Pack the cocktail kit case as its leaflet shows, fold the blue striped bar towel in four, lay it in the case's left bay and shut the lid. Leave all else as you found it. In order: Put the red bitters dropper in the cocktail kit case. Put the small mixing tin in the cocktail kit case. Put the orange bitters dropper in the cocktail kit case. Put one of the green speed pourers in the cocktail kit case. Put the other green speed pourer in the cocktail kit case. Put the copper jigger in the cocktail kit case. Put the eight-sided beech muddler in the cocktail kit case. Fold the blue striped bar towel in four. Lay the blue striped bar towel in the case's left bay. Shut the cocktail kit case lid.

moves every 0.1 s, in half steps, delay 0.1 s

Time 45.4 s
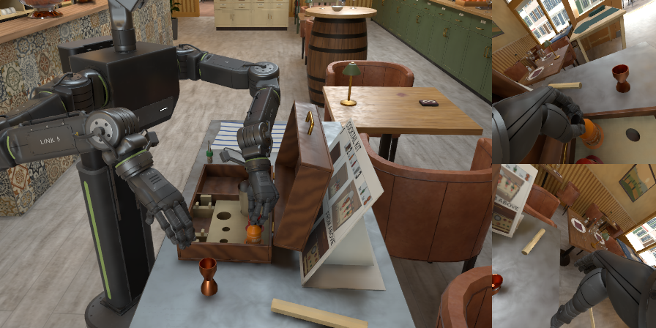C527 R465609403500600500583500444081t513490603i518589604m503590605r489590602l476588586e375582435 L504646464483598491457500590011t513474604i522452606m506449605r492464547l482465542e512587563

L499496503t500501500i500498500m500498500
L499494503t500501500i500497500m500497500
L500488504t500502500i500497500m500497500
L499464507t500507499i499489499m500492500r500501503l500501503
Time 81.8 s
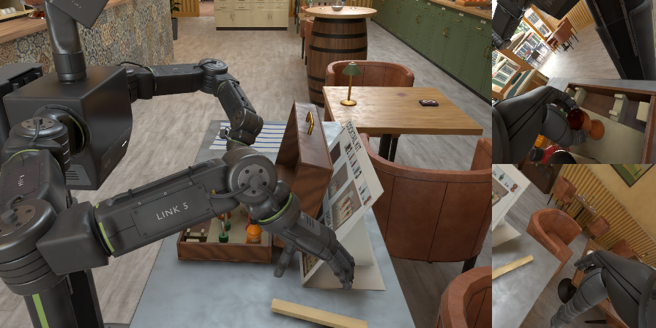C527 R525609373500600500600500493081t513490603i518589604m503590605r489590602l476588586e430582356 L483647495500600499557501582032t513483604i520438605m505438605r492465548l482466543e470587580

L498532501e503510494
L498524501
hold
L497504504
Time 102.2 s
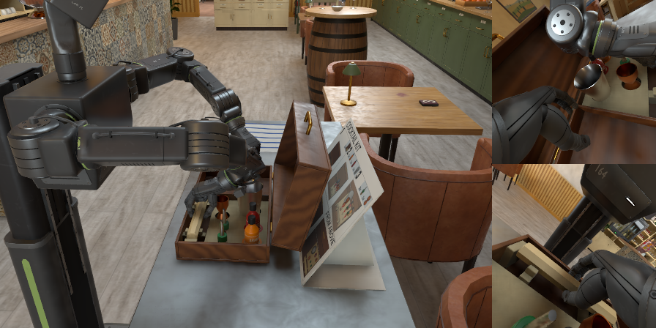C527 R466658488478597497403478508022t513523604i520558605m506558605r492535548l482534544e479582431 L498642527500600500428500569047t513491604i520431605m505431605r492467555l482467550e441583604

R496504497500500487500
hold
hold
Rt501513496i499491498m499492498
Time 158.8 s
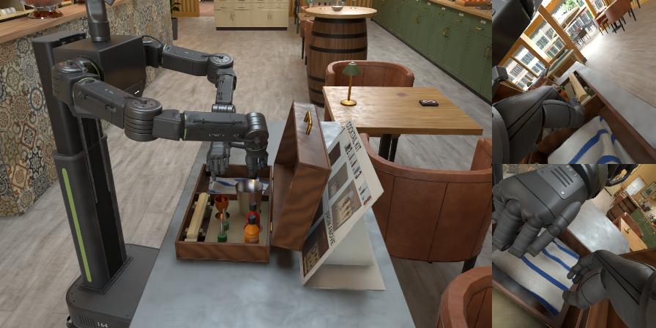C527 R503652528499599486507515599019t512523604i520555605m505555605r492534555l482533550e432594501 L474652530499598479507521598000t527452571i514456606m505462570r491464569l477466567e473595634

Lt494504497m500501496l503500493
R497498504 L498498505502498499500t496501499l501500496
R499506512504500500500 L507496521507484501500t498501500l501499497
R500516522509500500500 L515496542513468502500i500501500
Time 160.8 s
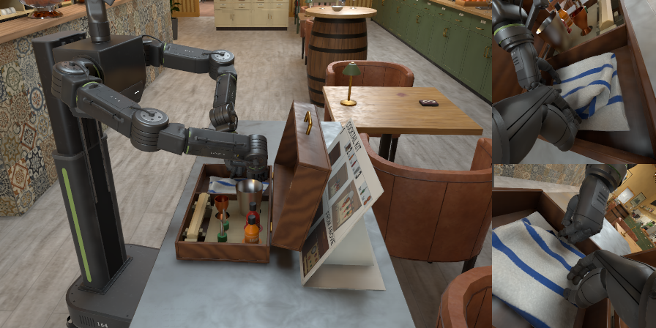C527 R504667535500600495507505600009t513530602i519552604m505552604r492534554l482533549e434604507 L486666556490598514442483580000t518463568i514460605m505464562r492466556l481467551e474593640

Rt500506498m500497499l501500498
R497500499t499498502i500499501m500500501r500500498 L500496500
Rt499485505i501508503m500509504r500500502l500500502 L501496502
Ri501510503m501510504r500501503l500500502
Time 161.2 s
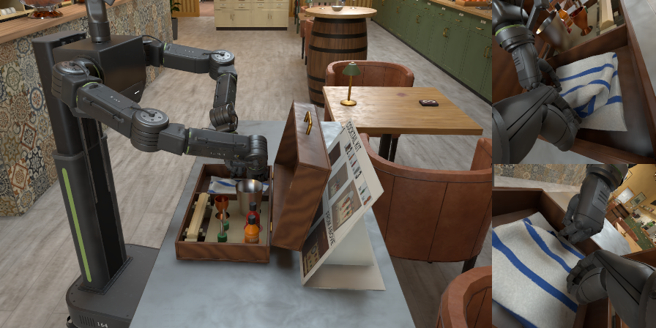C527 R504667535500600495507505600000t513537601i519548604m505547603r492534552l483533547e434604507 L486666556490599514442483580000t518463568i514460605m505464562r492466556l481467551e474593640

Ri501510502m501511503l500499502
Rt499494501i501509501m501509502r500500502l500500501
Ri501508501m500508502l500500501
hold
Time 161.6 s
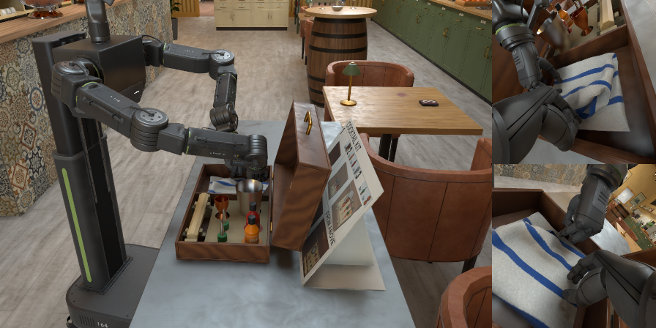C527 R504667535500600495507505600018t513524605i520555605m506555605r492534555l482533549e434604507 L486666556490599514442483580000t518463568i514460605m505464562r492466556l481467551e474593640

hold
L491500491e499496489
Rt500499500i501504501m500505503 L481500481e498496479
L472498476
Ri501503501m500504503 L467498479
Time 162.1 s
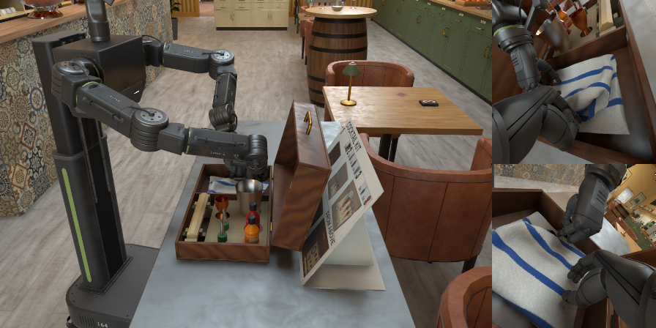C527 R504667535500600495507505600020t512523605i520556605m505556605r492534556l482533550e434603507 L485666555490599514442483580000t518463568i514460605m505464562r492466556l481467551e474593639

Rt500501500 L462498488
Rm501504502 L457500495499502503500
Ri500502500 L455500501499504503500
Ri500501500 L456500507500508500500
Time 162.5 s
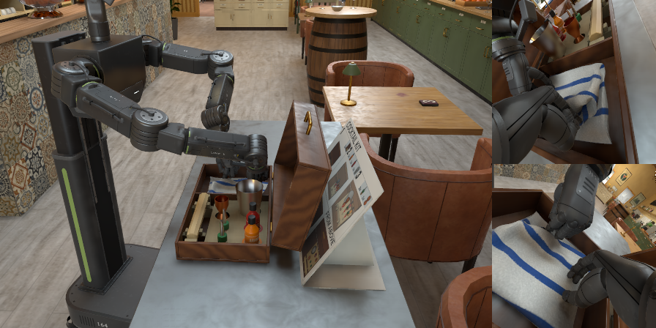C527 R504667535500600495507505600020t512524605i520557606m505556606r492534556l482533550e434603507 L479666552490599514442483580000t518463568i514460605m505464562r492466556l481467551e474593636

Rm500504502 L457498513500510500500
L459494517500512500500
Ri500500501m500504502 L468486521500512500500
L483474523500512500500
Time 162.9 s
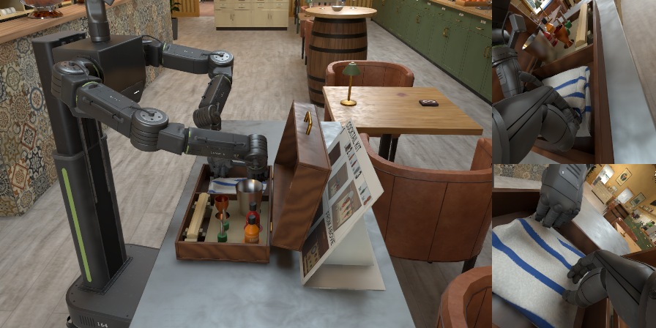C527 R504667535500600495507505600019t512524605i520556606m505555605r492534556l482533550e434604507 L472666554491599514446483583000t518463568i514460605m505464562r492466556l481467551e474593638

Ri500499500m500503502 L500454518494508497500e507468530
L514438509486506494500e506466533
L521430501478506489500e505466540
L521434496475506486500
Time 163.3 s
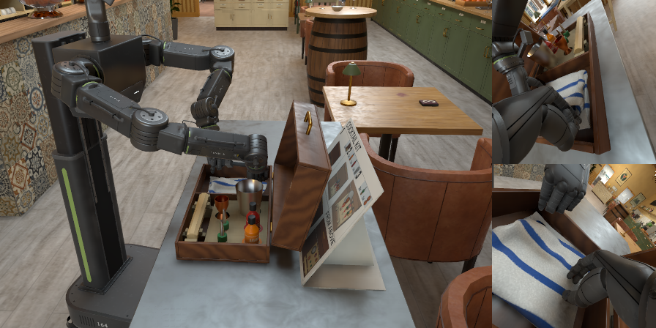C527 R504667535500600495507505600018t512524605i520555606m505555606r492534556l482533550e434604507 L471659556493599511451487586000t518463568i514460605m505464562r492466556l481467551e475589643

L513454495481504490500
hold
hold
Rm501504501
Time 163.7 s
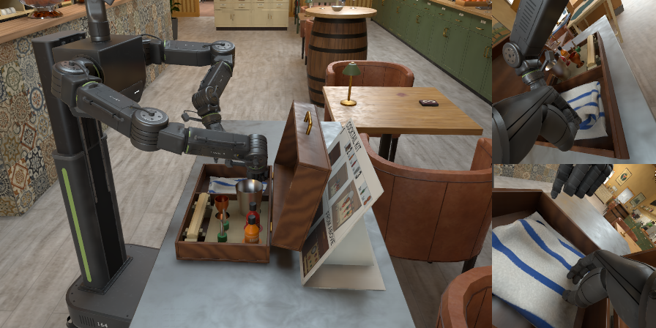C527 R504667535500600495507505600018t512524605i520555606m505554605r492534556l482533550e434604507 L474650555500600500453500588000t518463568i514460605m505464562r492466556l481467551e475586648

Ri499500499
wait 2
Rm500504502
L498500501
Ri500499501
Ri501499501
L500500500
hold
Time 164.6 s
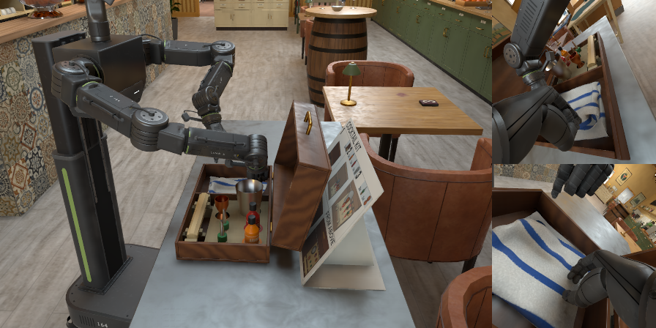C527 R504667535500600495507505600018t512524605i520554606m505555605r492534556l482533550e434604507 L474650555500600500453500588000t518463568i514460605m505464562r492466556l481467551e475586648

hold
L507526501512494505500
L514552502523488513500
L516570501525486514500
L512570498520488512500
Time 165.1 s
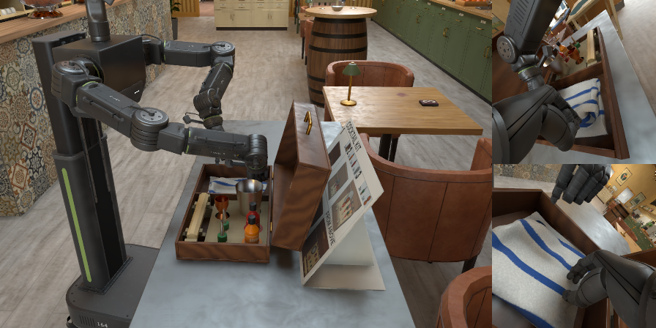C527 R504667535500600495507505600018t512524605i520554606m505555605r492534556l482533550e434604507 L475654556497600505450494587000t518463568i514460605m505464562r492466556l481467551e475587645

Ri500501500 L503554489
L495538482505496502500
L489520474
L482508471
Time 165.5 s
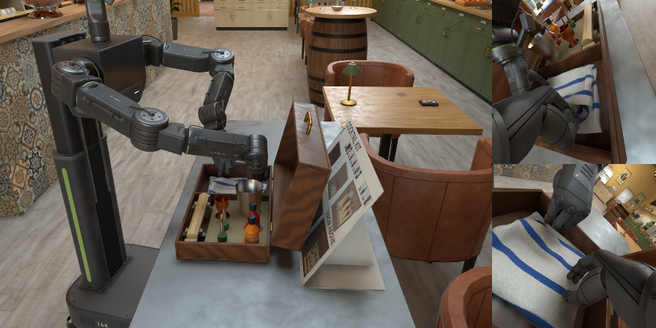C527 R504667535500600495507505600018t512524605i520554605m505555605r492534556l482533550e434603507 L476664554490599514446483583000t518463568i514460605m505464562r492466556l481467551e474592639

Rm500503503 L475500479500502500500e496502475
L469498493500504500500e499496489
L465498507500508500500e501494502
L466498518500510500500
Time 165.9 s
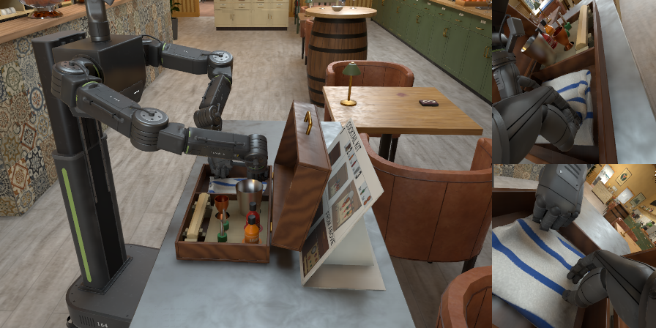C527 R504667535500600495507505600018t512524605i520555605m505555606r492534556l482533550e434603507 L473665550491598515447483583000t518463568i514460605m505464562r492466556l481467551e474593635

L473498526500510500500
Ri500500499m500504501 L483494532500508500500
L494486532500506500500
L504474529498506501500
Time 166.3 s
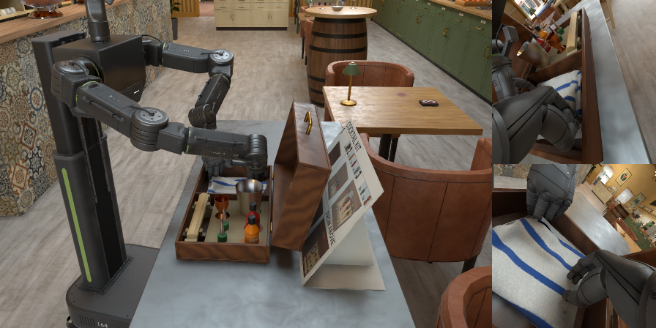C527 R504667535500600495507505600018t512524605i520554605m505554606r492534556l482533550e434603507 L468665554492599515451483586000t518463568i514460605m505464562r492466556l481467551e474592638

Ri500500501 L515454517492504497500
Ri500500501 L523438506485502492500
L527430495478500489500e503474532
L527434491477500487500e502478530
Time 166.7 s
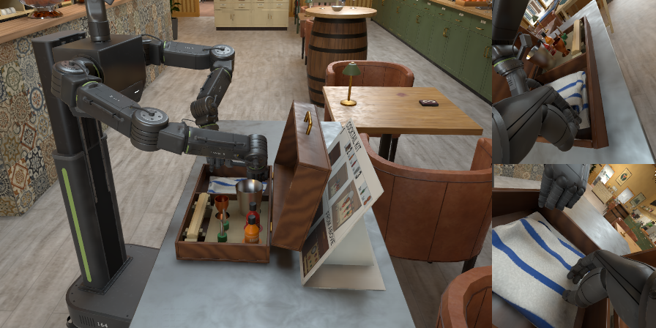C527 R504667535500600495507505600018t512524605i520554605m505555605r492534556l482533550e434603507 L470658557494599511453487588000t518463568i514460605m505464562r492466556l481467551e475589644

L518456491482500491500e501484520
L509478495e500494509
L504494498496500497500
hold
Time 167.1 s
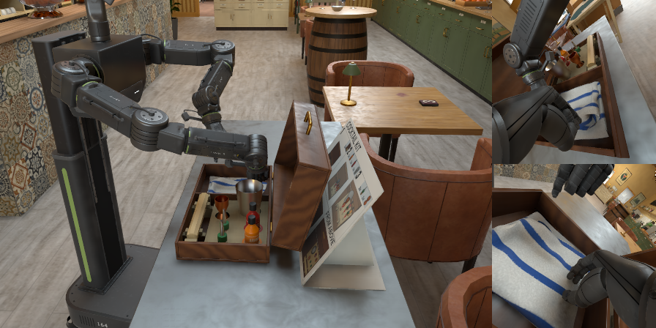C527 R504667535500600495507505600018t512524605i520554605m505555605r492534556l482533550e434603507 L474650556500600500453500588000t518463568i514460605m505464562r492466556l481467551e475585648

hold
hold
Lt499500507i499493502m500500504
Lt498507524i500477504m499497518
Lt496527536i501462502m499478536l501500500
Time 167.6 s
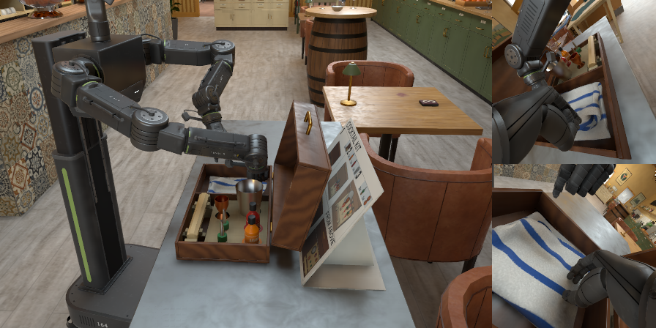C527 R504667535500600495507505600018t512524605i520554605m505555605r492534556l482533550e434603507 L474650555500600500453500588000t518463569i514459605m505464563r492466556l481467551e475586648

Ri500501500 Lt496542529i505462499m500459537
Lt497538514i505473496m501451524
Lt499525500i504485496m501470508
Lt499512498m501482501
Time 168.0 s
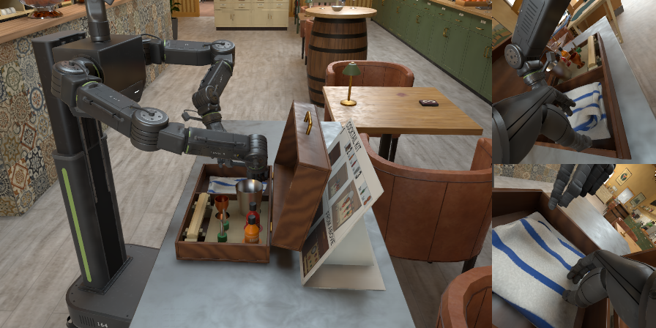C527 R504667535500600495507505600018t512524605i520555605m505555605r492534556l482533550e434603507 L474650555500600500453500588063t513499606i517418607m504428605r492466556l482467551e475586648

hold
Li501496499
Lt500501500m500499499
hold
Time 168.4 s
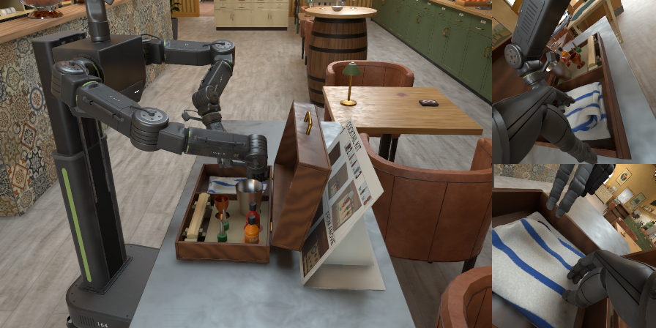C527 R504667535500600495507505600018t512524605i520555605m505555605r492534556l482533550e434603507 L474650555500600500453500588080t513510603i519414605m505410606r492466556l482467551e475586648

hold
R495474496496500502500t500497500i500503500m500507502 L498468501
R493442490494500501500t500492500i500510500m500514502 L498436501
R494406485493504499500t500487500i500514500m500519500 L498400501
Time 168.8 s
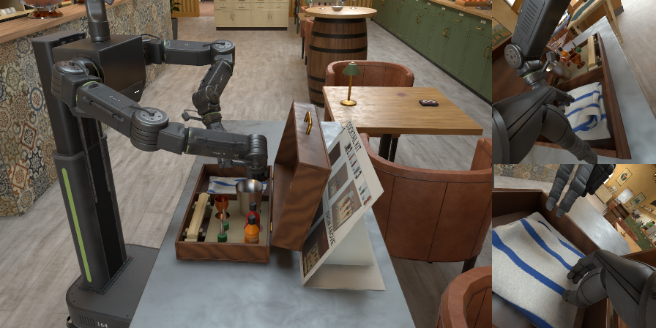C527 R504666535500600495507505600020t512524605i520555605m505556606r492534556l482533550e434603507 L474649556500600500453500588080t513510603i520411604m505411605r492466556l482467551e475585648

R497386481496510497500i500510500m500508499e487440457 L496378502e498426505
R506376477505526493500t500494500m500501498e479440452 L496366502e494416510
R517374476515540485500m500496499e468448447 L496362502
R524374472521548480500e461460446 L498368501
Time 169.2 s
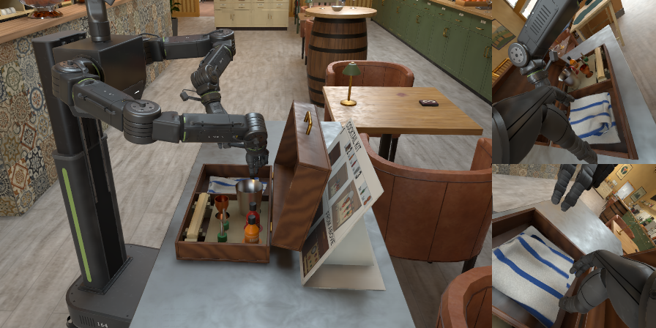C527 R504649532501600492513507599045t512512605i520568605m505570606r492534556l482533550e431594499 L474630555500600500453500588080t513510603i520411604m505411605r492466556l482467551e475573650

R526376473525552478500e458464450 L497376499
R528376472525554478500 L498398501
R527378474526554477500 L496420502
R527378474525552478500 L499452503
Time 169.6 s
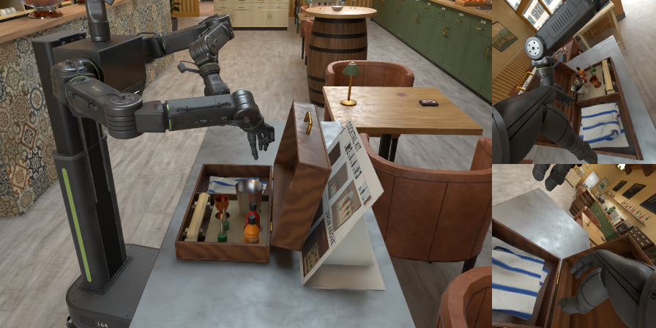C527 R509627527512599504542492590044t512511605i520568605m505568605r492534556l482533550e423586489 L474608555500600500453500588080t513510603i520411604m505411605r492466556l482467551e473561651

R527380474525552478500
R531386473525552478500e471462479
R533392469525554478500
R541408463525554478500
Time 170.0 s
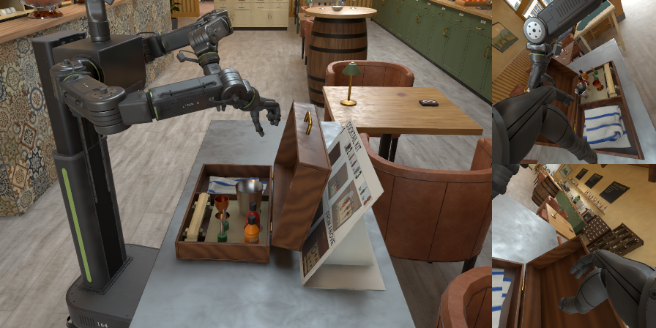C527 R515607522528595512566472570044t512511605i520568605m505568605r492534556l482533550e417581484 L474602555500600500453500588080t513510603i520411604m505411605r492466556l482467551e472559652

R551426455524554476500
R563452447524552476500
R569472442522550477500
R566490445519542481500
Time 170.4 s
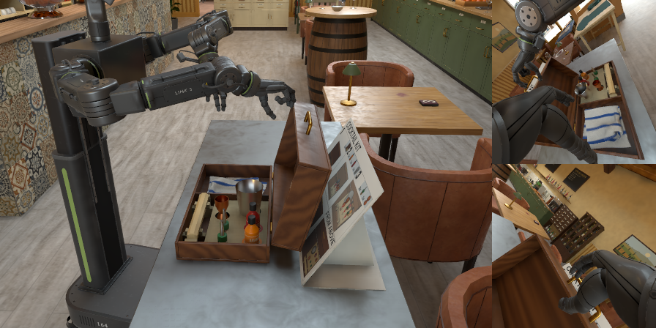C527 R524593514544589514579455541044t512511605i520568605m505568605r492534556l482533550e415576483 L474602555500600500453500588080t513510603i520411604m505411605r492466556l482467551e472559652

R556500455515534485500
R535504473509522491500e517496516
R516504487e512496510
hold
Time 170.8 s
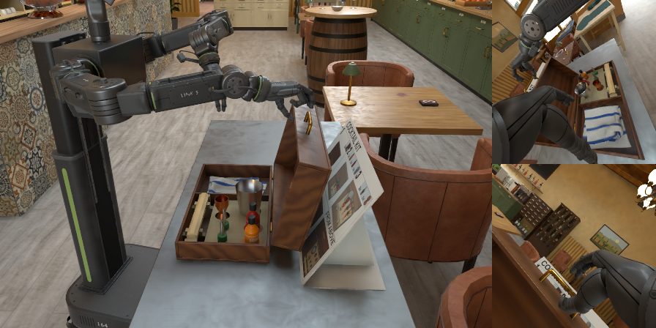C527 R535591506555583512581444518044t512511605i520568605m505568605r492534556l482533550e419576485 L474602555500600500453500588080t513510603i520411604m505411605r492466556l482467551e472559652

R498500501499502498500
hold
hold
hold
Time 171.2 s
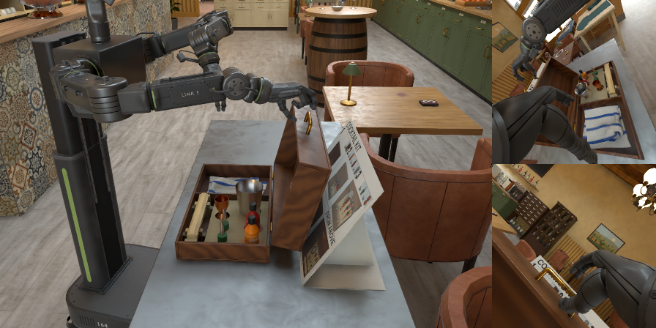C527 R535591505556582511581443516044t512511605i520568605m505568605r492534556l482533550e419576486 L474602555500600500453500588080t513510603i520411604m505411605r492466556l482467551e472559652

hold
hold
L497498504
R497498506
L497496504
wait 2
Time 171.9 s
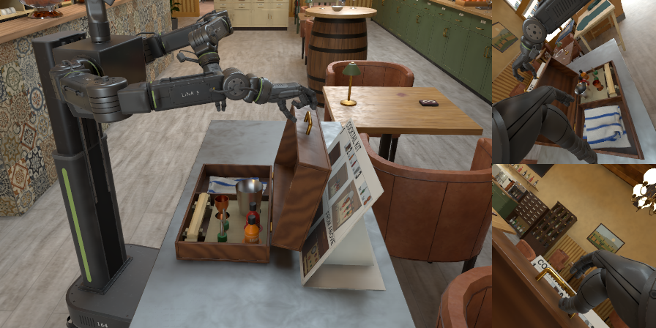C527 R535592505556582511581443516044t512511605i520568605m505568605r492534556l482533550e419575486 L474602556500600500453500588080t513510603i520411604m505411605r492466556l482467551e472559652

hold
R510516502t500503500i500497500m500497500
R522532502502500499500t500505500i500495500m500495500
R530540505i500495500m500495500
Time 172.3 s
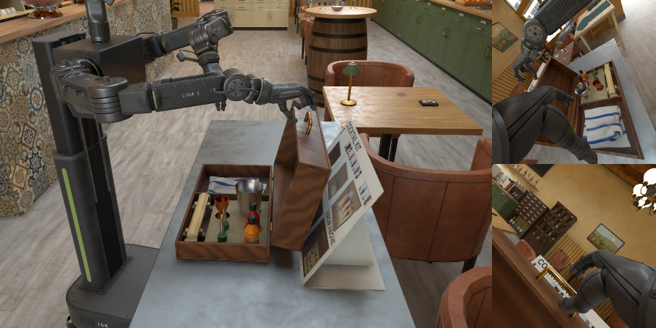C527 R536593505556582511581443517041t512512605i520567605m505566605r492534556l482533550e419576486 L474602556500600500453500588080t513510603i520411604m505411605r492466556l482467551e472559652

R526538507t500505500i500495500m500495500
R516524505t500504500i500495500m500495500
R507516505t500502500i500497500m500497500r500500499
Rt502512497i499492498m500492497r500500498l500500499 L498500501
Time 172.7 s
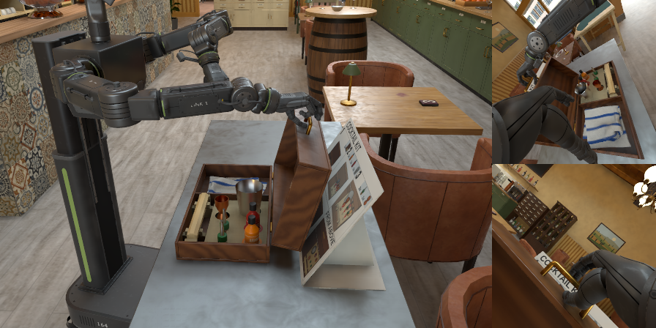C527 R541598506556582512580443516024t512523604i520560605m505560605r492534556l482533550e423580489 L474602556500600500453500588080t513510603i520411604m505411605r492466556l482467551e472559652

Rt503521492i499487496m500487495r500500497l500500498
Rt500493501i500500501m500501500r500500501l500500501
Rt499487503l500500501
Ri501507502m500508503r500500502
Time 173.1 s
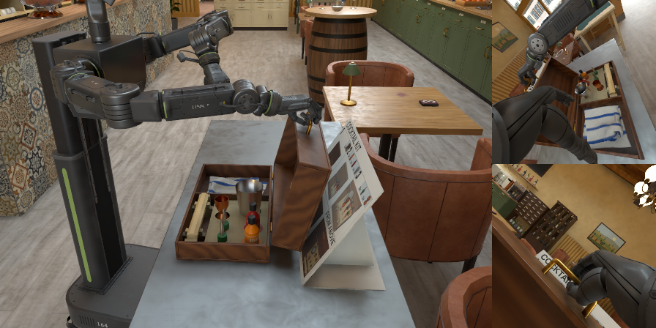C527 R541600506556582512580443516009t514532602i519554604m505553603r492533555l482533549e424581490 L474602555500600500453500588080t513510603i520411604m505411605r492466556l482467551e472559652

R495498503
Rt499492502
Rt500501501i500495500m500495500
Ri500493500m500490500
Ri500495500m500493500
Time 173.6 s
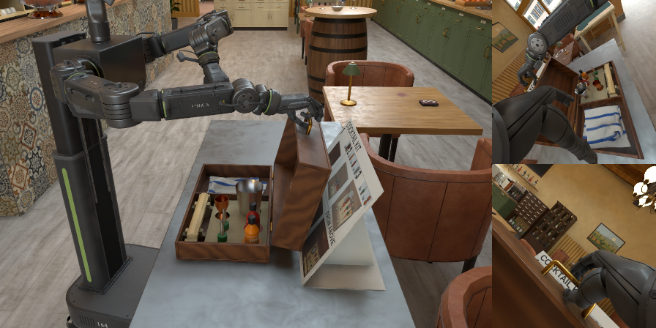C527 R541599506556582512580442516019t513526603i520557605m505558605r492534556l482533550e424580490 L474602556500600500453500588080t513510603i520411604m505411605r492466556l482467551e472559652

Rt500501501i500494500m500495500
Rt499501501m500497500
Rt499501501
Rt500502499i499497499m500497499r500500499
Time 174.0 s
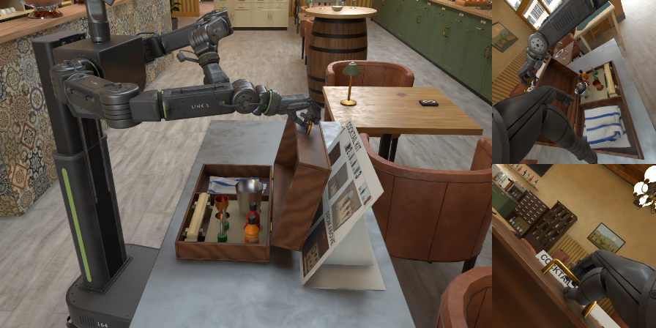C527 R541599506556582512580443516008t513529604i520550606m505550605r492534556l482533550e424581490 L474602556500600500453500588080t513510603i520411604m505411605r492466556l482467551e472559652

Rt501510497i499494498m500494498r500500498l500500498
R479492504i499494498r500500497l501500498
R449484506498502501500t500498501i500501500m500502501r500500501l500500501
R414478509t499494502
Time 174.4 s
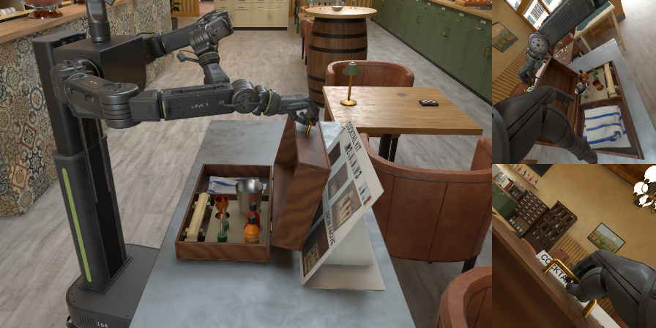C527 R540599506556582511580443516000t514537602i520547605m505544604r492534554l482533548e423580489 L474602556500600500453500588080t513510603i520411604m505411605r492466556l482467551e472559652

R386476510i500501501r500500502
R373482512i500498500
R371492513
R374502514t500498501i499495499e399508453
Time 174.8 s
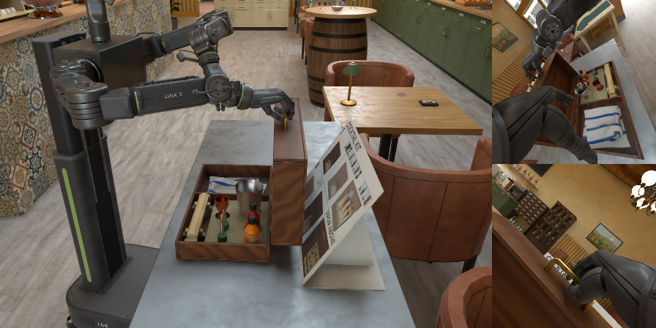C527 R522595507556582510580443515006t513532604i520552606m505548605r492534556l482533550e409577479 L474602556500600500453500588080t513510603i520411604m505411605r492466556l482467551e472559652

R376512513i499494499e398512461
R378522512t500498501e397512468
R380532513i500495498
R382542512t500498500
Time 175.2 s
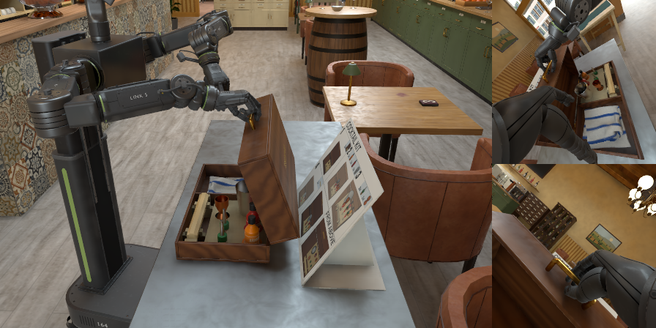C527 R501598508557582510580443515005t513531605i520548606m505548605r492533556l482533550e390579471 L474602556500600500453500588080t513510603i520411604m505411605r492466556l482467551e472559652

R385548513t500499500
R389558513t500500499
R396566512t500501500
R402576511i499501500
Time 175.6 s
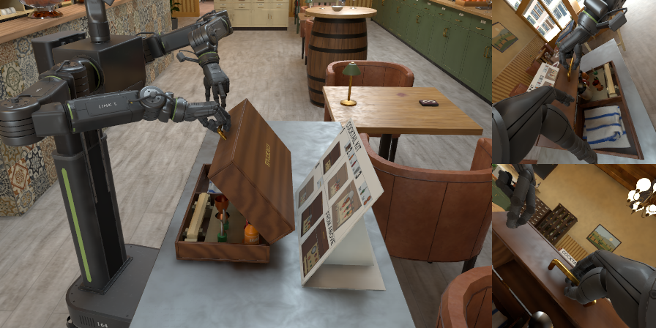C527 R481606510557582510580443515005t513530604i520546604m505548605r492533556l482533550e372582468 L474602555500600500453500588080t513510603i520411604m505411605r492466556l482467551e472559652

R408582510
R414590509i500502501
R422598507
R431604507i501501501
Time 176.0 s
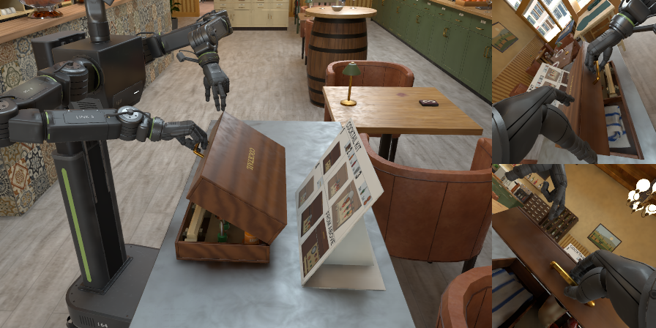C527 R465621511556582510580443515005t513530605i519547605m505548605r492533556l482533550e358583470 L474602555500600500453500588080t513510603i520411604m505411605r492466556l482467551e472559652

R438608507
R447606507t500501499
R455602505
R469588505t500502499
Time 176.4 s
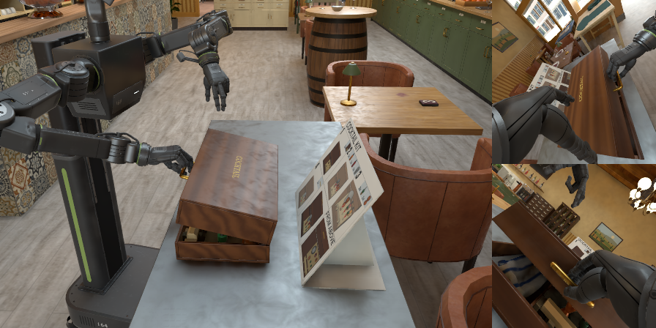C527 R455639512556582510581443515006t512529605i520548606m505548605r492533556l482533550e353584471 L474602555500600500453500588080t513510603i520411604m505411605r492466556l482467551e472559652

R478568505
R487550505
R490540503
R492528502t500503500
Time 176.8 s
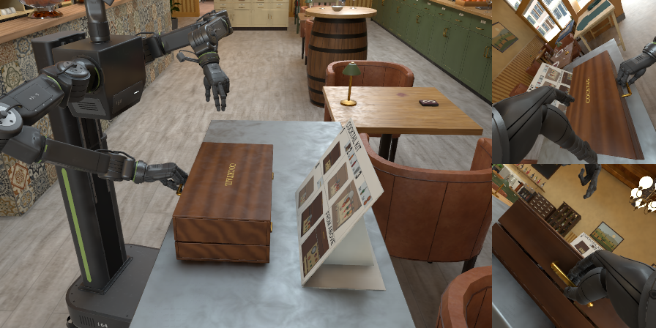C527 R452651512556582511581443515006t512529605i520548606m505548605r492533556l482533550e356587470 L474602555500600500453500588080t513510603i520411604m505411605r492466556l482467551e472559652

R494516501
Rt500501500
Rt500499500i499498499
hold
Ri499497499
R499498503t500494500i499502499m500505500
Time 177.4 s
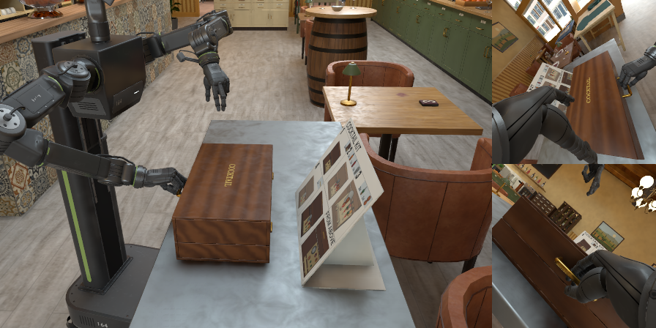C527 R451654512556582511581443516006t512531604i520550606m505548605r492533556l482533550e357588470 L474602555500600500453500588080t513510603i520411604m505411605r492466556l482467551e472559652

R499496503t500489500i499509498m500511500
R491484500t500484500i500516498m500515500
R477466499t500484500i500518500m500517500
R465444489i500511501m500517500
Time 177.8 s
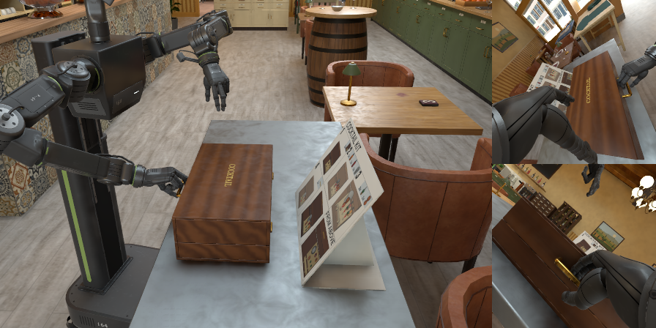C527 R450653512556582511581443516028t512519605i520561604m505558605r492533556l482533550e357588470 L474602555500600500453500588080t513510603i520411604m505411605r492466556l482467551e472559652

R461426477m500514500e413462523 Le501502502
R464416462m500503500
R471414450m500498500
R478424446
